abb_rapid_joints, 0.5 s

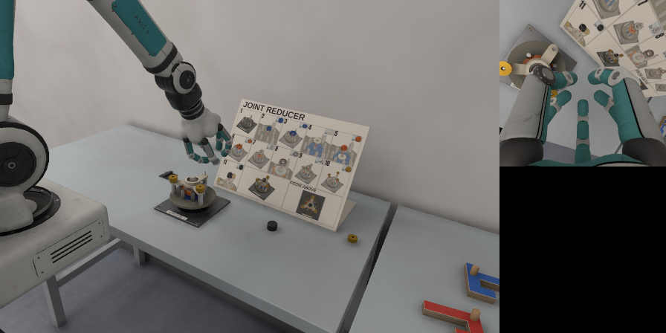R joints 9 4 135 1 12 94, 535 -73 183, 48 -7 -87, -22 -97 -4, 35, tips 0 -26 146, 25 -8 147, 15 21 146, -15 21 146, -25 -8 146. Torso joints 664. Base. Camera -175 -571 565, 79 43 -43, 50 -86 5
MoveAbsJ [8.9,3.7,135.1,0.6,11.8,94.1], vmax, fine, tool0;
g_MoveTo 35.5;
Set_thumb [0.0,-26.0,146.4];
Set_index [24.8,-8.4,146.7];
Set_middle [15.0,21.0,146.2];
Set_ring [-14.7,20.8,146.1];
Set_little [-24.9,-7.8,146.4];
Set_torso [664.4];
Set_base [0.0,0.0,0.0];

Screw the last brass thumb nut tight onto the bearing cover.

MoveAbsJ [22.5,14.6,122.2,-1.1,10.8,50.9], vmax, fine, tool0;
g_MoveTo 35.4;
Set_thumb [0.0,-25.5,146.0];
Set_index [25.0,-8.6,146.3];
Set_middle [15.3,20.4,146.2];
Set_ring [-14.3,21.3,146.2];
Set_little [-24.9,-7.8,146.2];
